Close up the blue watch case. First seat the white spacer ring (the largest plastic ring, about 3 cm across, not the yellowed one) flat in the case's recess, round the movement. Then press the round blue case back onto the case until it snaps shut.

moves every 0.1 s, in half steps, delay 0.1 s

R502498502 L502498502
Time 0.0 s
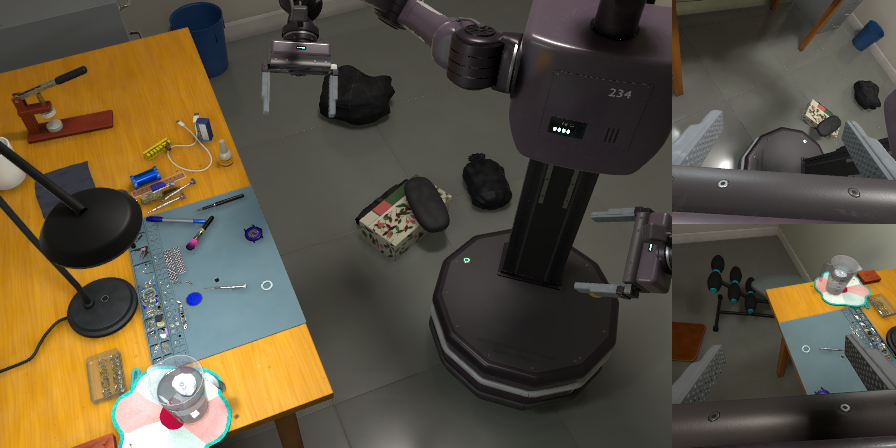C551 R475693473497555417402483492110e527696568 L592709402438561550533463587110e702684399

R498498498500504500500
R493496495502512498500e500490502
R484494488505522493500e501474504
R473494481507532489500e488474498
R464494474508538487500
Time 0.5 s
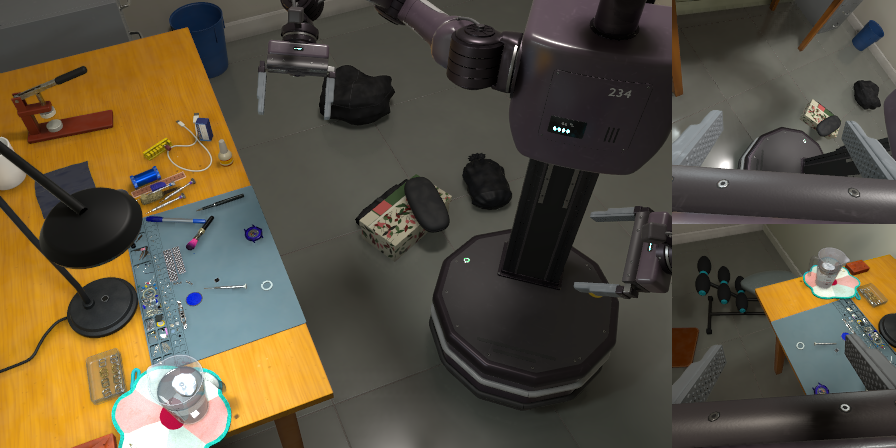C551 R473692471491557418401486501110e527694569 L591709402439561550533463587110e702684399

R458492471510544487500
R456492471510550487500e468440484
R458492471510550487500e473416481
R460490471510550485500e468406470
R456490471510550485500e462406456
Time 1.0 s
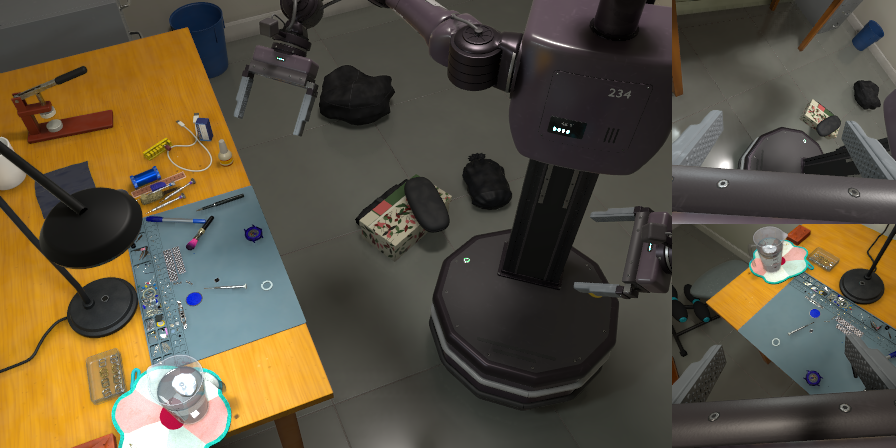C551 R461691463467567433409497541110e518680565 L591709402439561550533463587110e702684399

R456492471510550485500e460406443
R456492469510550485500e450420426
R460492471510546487500
R465494476509542489500
R467496480509540489500
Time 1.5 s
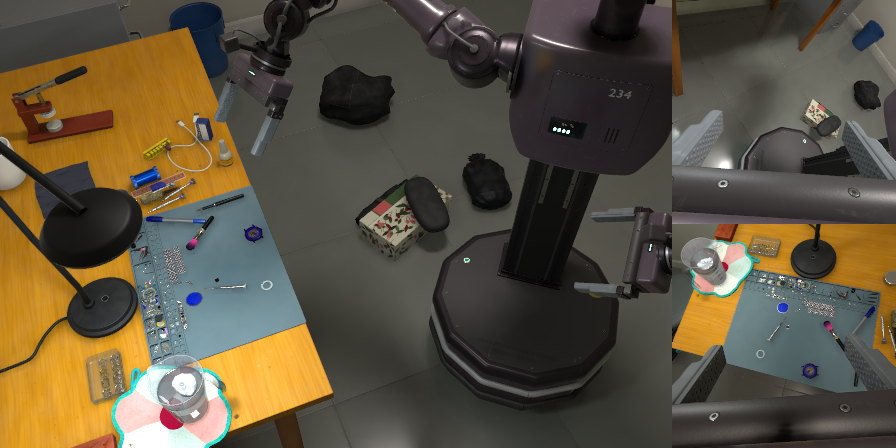C551 R448688454453579462440502580110e506657547 L592709402439561550533463587110e702684399

R467494482509538489500e488432421
R471494479509534489500e510416420
R478494483507528493500e515428428 L504500501
R486496486503518496500e511454444
R493496495502510498500
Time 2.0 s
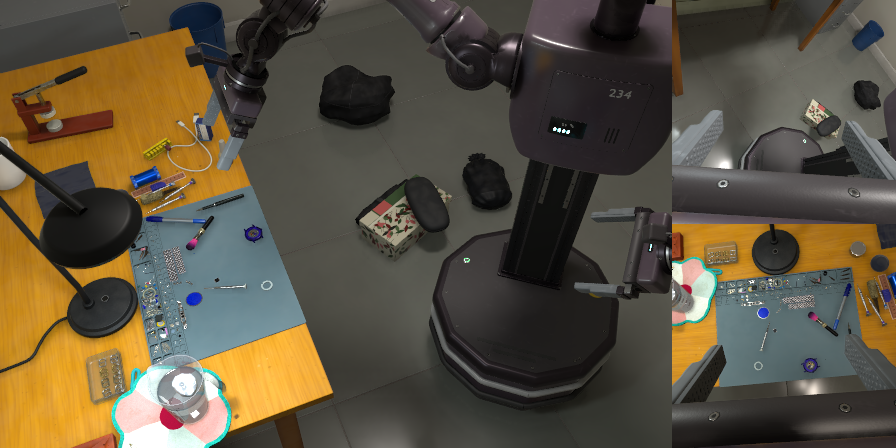C551 R439688448452586484468500595110e504640527 L592709402439561550533463587110e702684399

R498498500
hold
hold
hold
hold
R504496503
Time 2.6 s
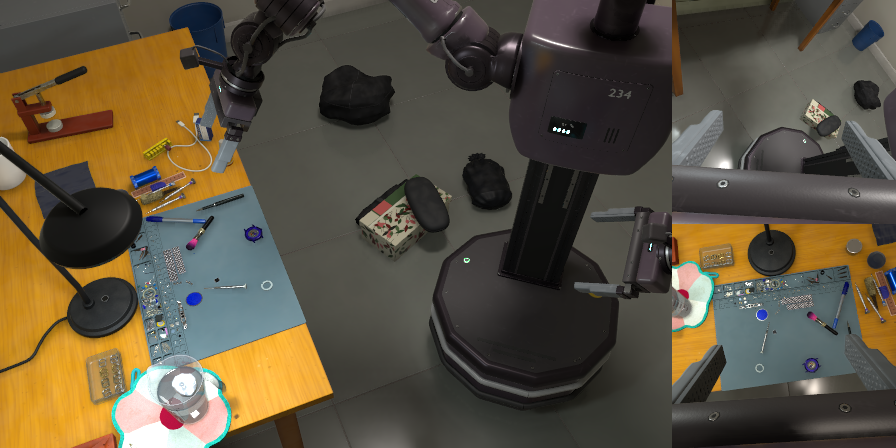C551 R439688447452586485471500596110e505637523 L592709402439561550533463587110e702684399

R507496505
hold
hold
hold
R502500502 L502500500
R502506502e499508494 L502508502e498510498
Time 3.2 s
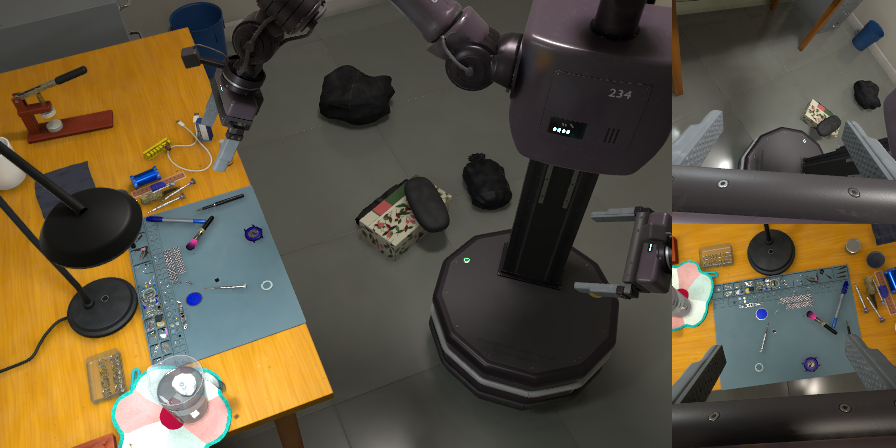C551 R439687448452586485471500596110e505637523 L592709402439561550533463587110e702684399

R502518502e499520494 L502520502e498522498
R504528501e499530494 L502530502e498532498
R504538501e499538496 L502538502e498538498
R502548502e498544496 L502550502e500546500
R502550502e496546497 L504552499e500548500
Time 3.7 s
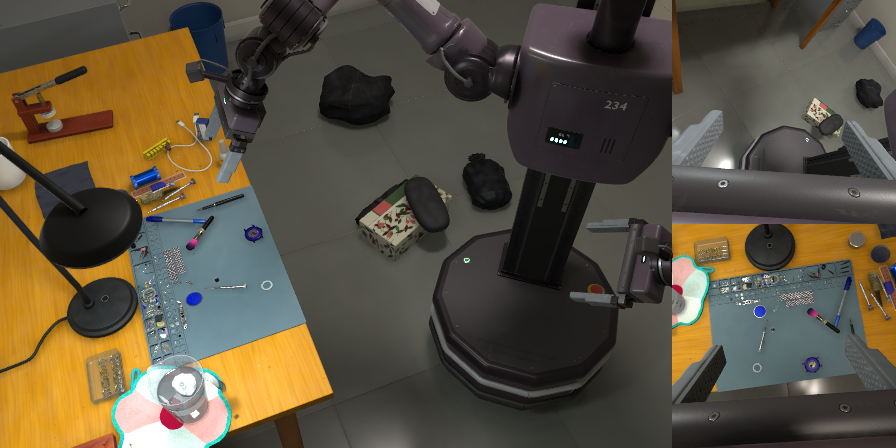C551 R439696448452587486471500596110e505644523 L592717402439561550533463587110e702690399

R502542502e498542496 L502544502e498544498
R502538502e499540494 L502538502e498540498
R504538501e499540494 L502538502e498540498
R504538501e499540494 L502540502e498542498
R502538502e499540494 L502540502e498542498
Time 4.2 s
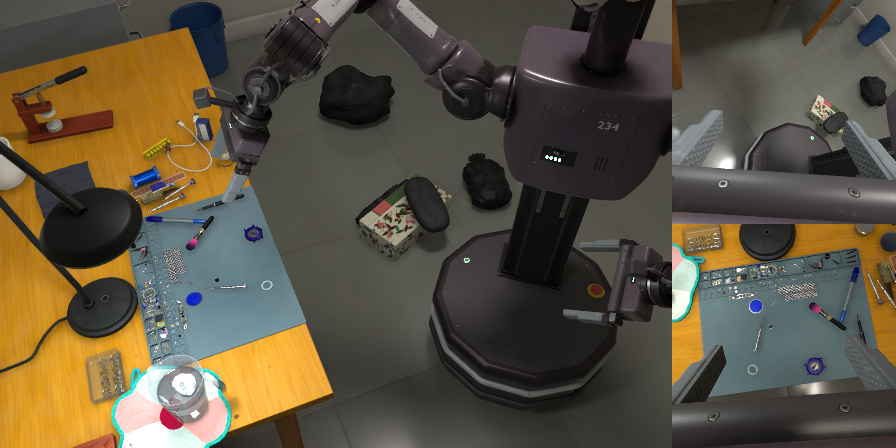C551 R439708448452586485471500596110e505656524 L592730402439561550533463587110e702703399

R502538502e499540494 L502540502e498542498
R502538502e499540494 L502540502e498542498
R502542502e498542496 L502542502e498542498
R502540502e498540496 L502540502e498540498
R502534502e499538494 L502536500e498538498
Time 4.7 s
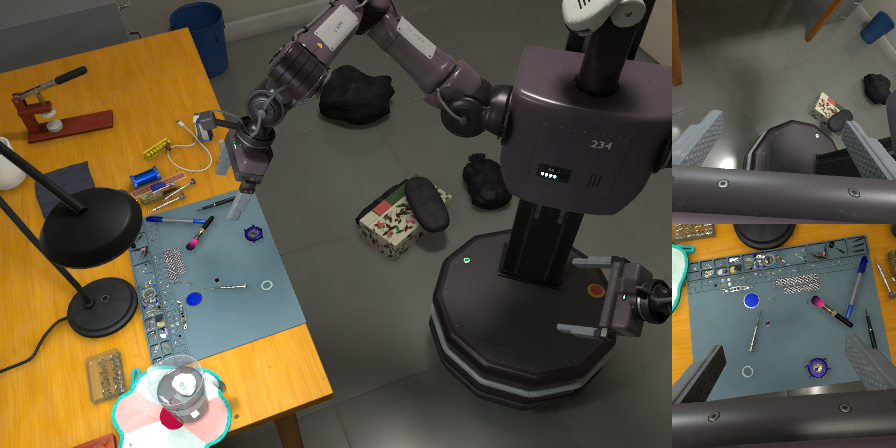C551 R439720448452587486471500596110e505668524 L592742402439561550533463587110e702714399

R504536501e499538494 L502538500e498540498
R504538501e499538494 L502540502e498542498
R502538500e499538494 L502538502e498540498
R502530502e501536494 L502530502e498536498
R502518502e503528494 L502520502e498528498
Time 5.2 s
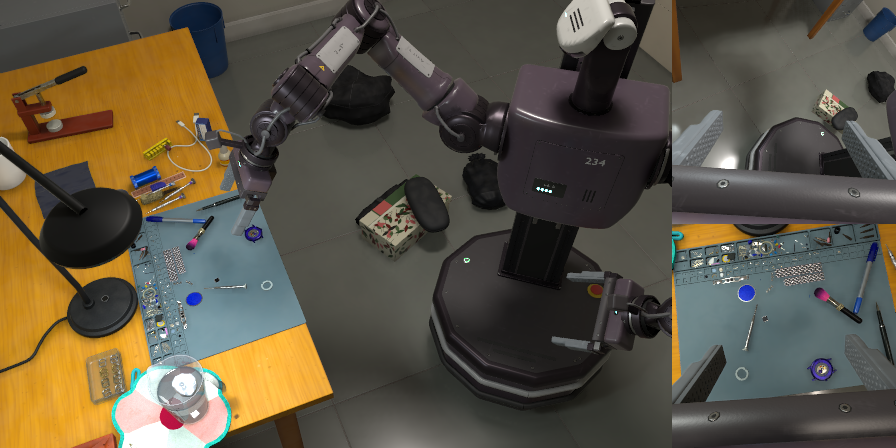C551 R439730448452586486471500596110e505678524 L592752402439561550533463587110e702725399

Le498516496
hold
hold
R502502502
hold
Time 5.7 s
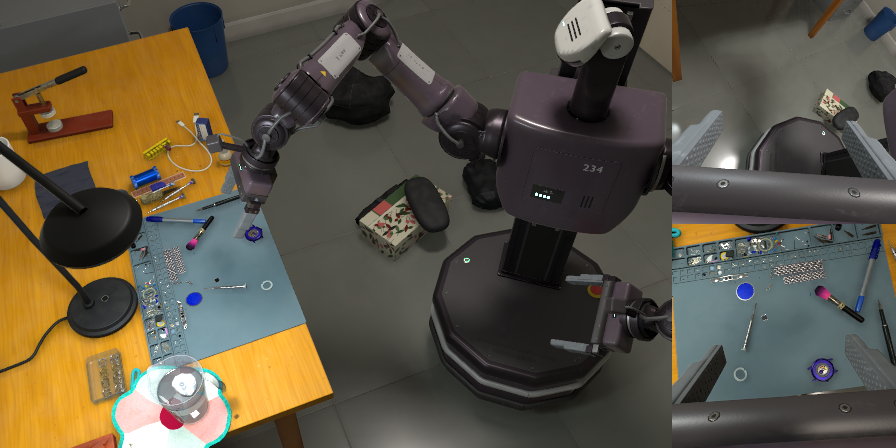C551 R439732448452586485471500596110e506682523 L592754402439561550533463587110e702729399

R502500502500500500460
R506506497501496496460
R511514491503490492460e500492488
R518528482504482485500e503486477
R523540475507474479500
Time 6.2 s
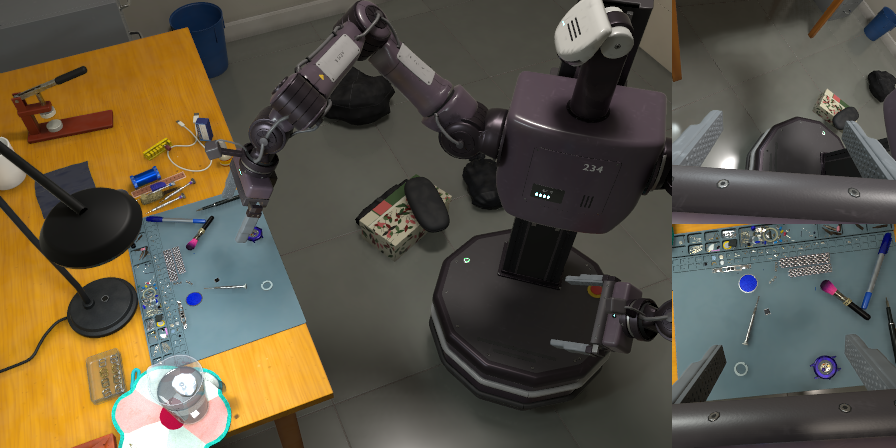C551 R440734447455588485467500594110e506682522 L592754402439561550533463587110e702729399

R528550468511468474500
R532556466515466472500
R534556463517464472460
R532556464519464473460
R530552468517466478463
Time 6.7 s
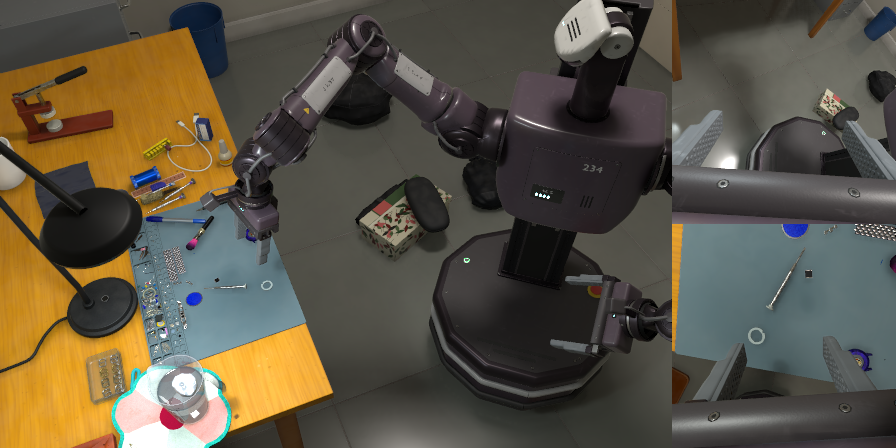C551 R448750437485598488438500579070e503681509 L592754402439561550533463587110e702729399

R527548472516470482500
R520534481512478486500
R513522488509486491500
R507510495505492495500
hold
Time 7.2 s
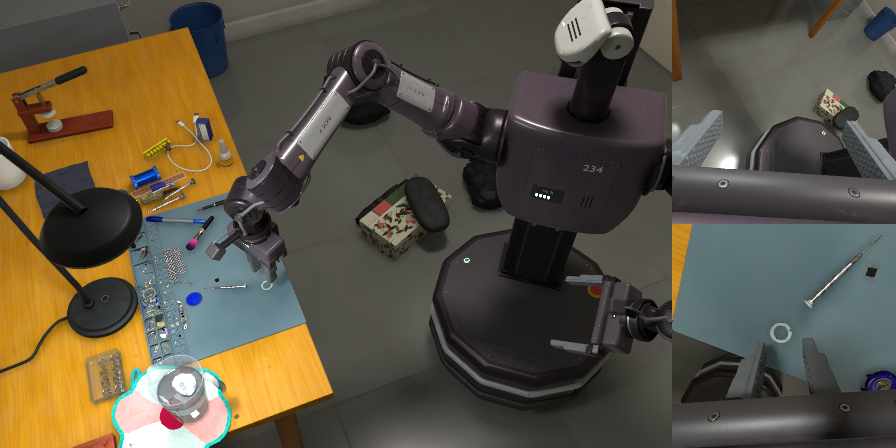C551 R453760431500600500423500564033e503681491 L592754402439561550533463587110e702729399

R502498502
hold
hold
R502502500500504500500
R502506500500508500500
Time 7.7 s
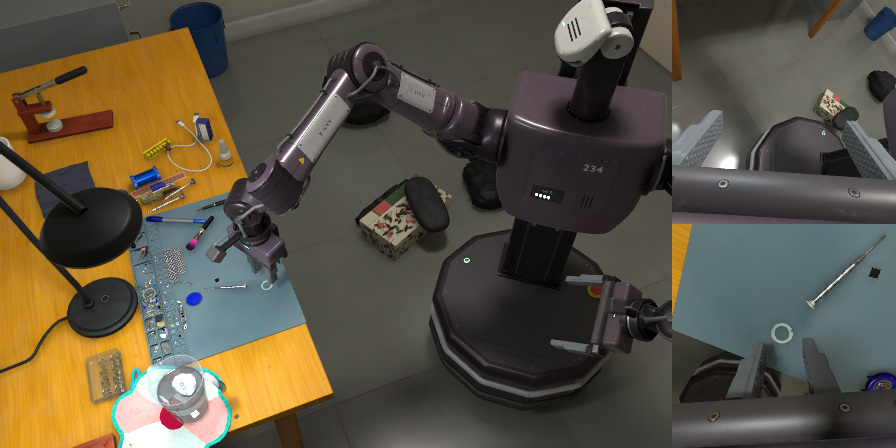C551 R453760431501600500422500563033e503681489 L592754402439561550533463587110e702729399

R502510500500512502500
R502510500500512500500
R502508500500510500500
R502508500500510500500
R502508500500512500500
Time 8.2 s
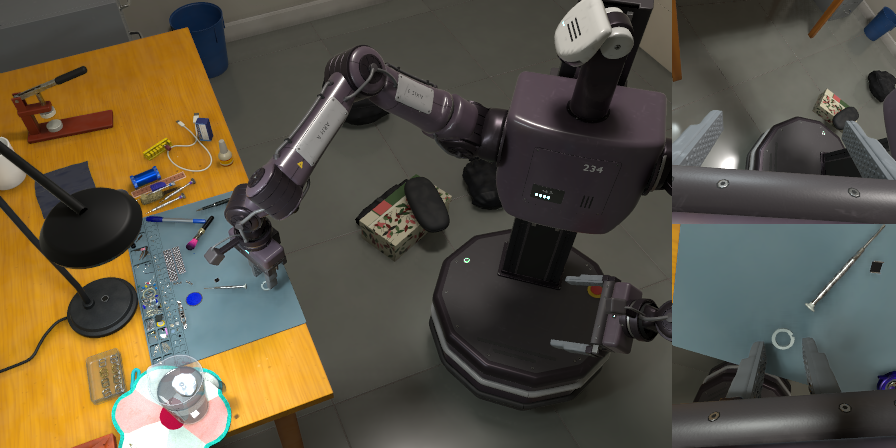C551 R453763430501600500429500570033e502683489 L592754402439561550533463587110e702729399

R502508500498512500500
R502508500
R502508502500502500500
R502510502
R502510502
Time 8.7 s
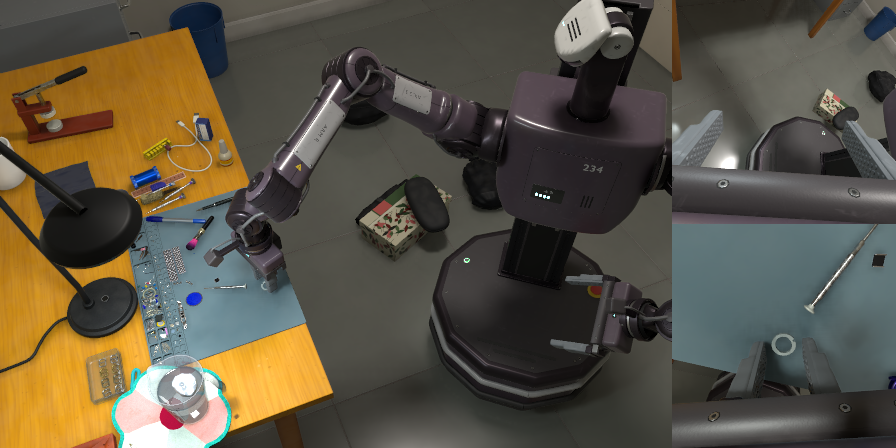C551 R453766430501600500434500575033e500685490 L592754402439561550533463587110e702729399

R502508502
R502506502
R502506502
R502506502
R502508502
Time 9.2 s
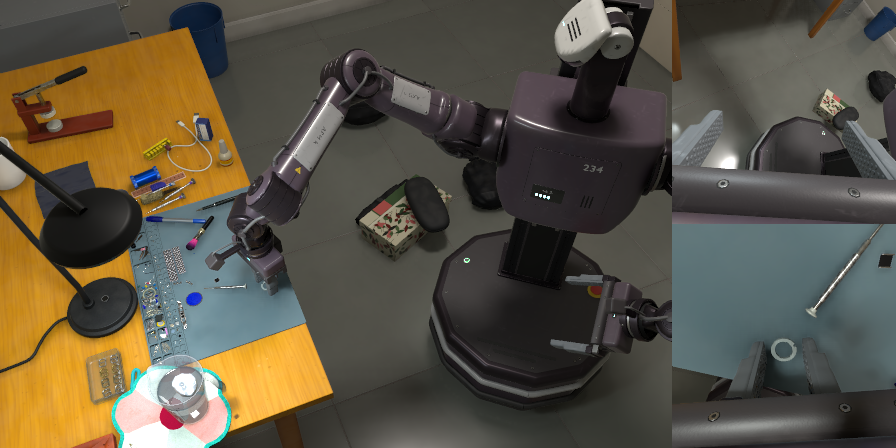C551 R453768430501600500434501575033e500686490 L592754402439561550533463587110e702729399

R502512502
R502498502500500500500
hold
hold
hold
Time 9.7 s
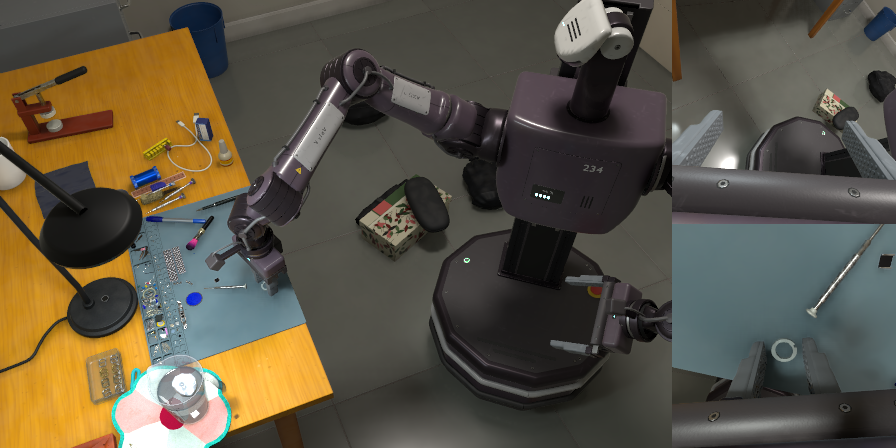C551 R453768430500600500434500575033e500685490 L592754402439561550533463587110e702729399

hold
hold
R502498502500500500497
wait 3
R502498502500500500497
hold
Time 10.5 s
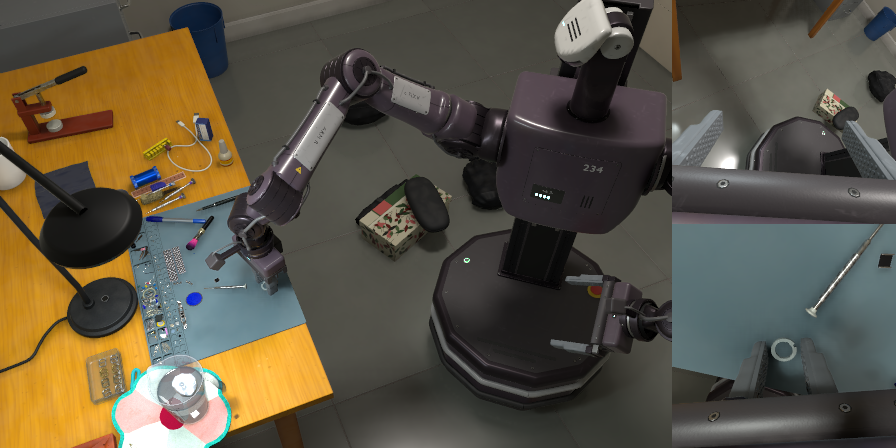C551 R453768430500600500434500575027e500685490 L592754402439561550533463587110e702729399

R502498502500500500497
hold
R502498502500500500497
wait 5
R502494504
R501486506500504500500
